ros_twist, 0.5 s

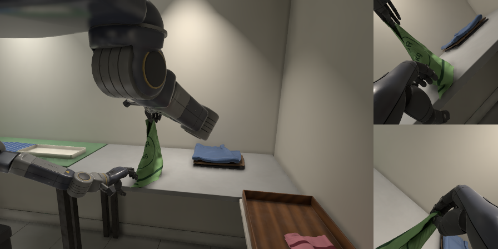R 698 30 1053, 45 15 -88, 83 29 47, 0, tips 15 51 119, 19 58 126, 3 55 124, -12 51 122, -27 52 109. L 491 45 804, 59 -13 -80, -76 25 -60, 65, tips 15 -7 125, 21 -87 125, 4 -87 125, -13 -88 122, -27 -90 109. Base. Camera -263 -401 1259, 95 24 -21, 25 -97 2

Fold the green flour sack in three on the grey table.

right_twist: {linear: {x: 0.000, y: 0.000, z: 0.000}, angular: {x: 0.00, y: 0.00, z: 0.00}}
right_gripper: {position: 0.000}
right_thumb: {thumb_x: 0.000, thumb_y: 0.000, thumb_z: 0.000}
right_index: {index_x: 0.000, index_y: 0.000, index_z: 0.000}
right_middle: {middle_x: 0.000, middle_y: 0.000, middle_z: 0.000}
right_ring: {ring_x: 0.000, ring_y: 0.000, ring_z: 0.000}
right_little: {little_x: 0.000, little_y: 0.000, little_z: 0.000}
left_twist: {linear: {x: 0.025, y: 0.025, z: -0.026}, angular: {x: 0.08, y: -0.03, z: 0.06}}
left_gripper: {position: 0.065}
left_thumb: {thumb_x: 0.000, thumb_y: 0.000, thumb_z: 0.000}
left_index: {index_x: 0.000, index_y: 0.000, index_z: 0.000}
left_middle: {middle_x: 0.000, middle_y: 0.000, middle_z: 0.000}
left_ring: {ring_x: 0.000, ring_y: 0.000, ring_z: 0.000}
left_little: {little_x: 0.000, little_y: 0.000, little_z: 0.000}
cmd_vel: {linear: {x: 0.000, y: 0.000}, angular: {z: 0.000}}
